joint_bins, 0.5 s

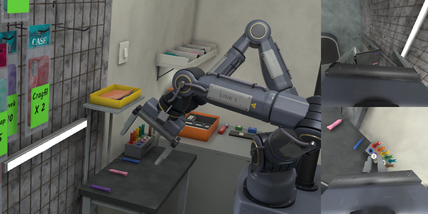R joints -10 35 3 115 -121 25 64, 562 -119 154, 71 5 -71, 59 -60 54, 15. L joints -59 -40 -58 111 -55 65 -80, 373 432 290, 50 -2 -87, 86 7 50, 110. Torso joints 507. Base. Camera -66 1416 713, 36 -89 -28, -91 -40 10

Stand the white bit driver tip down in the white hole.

155 126 138 115 136 115 168 28 128 128 128 128 128 128 128 255 128 128 128 128
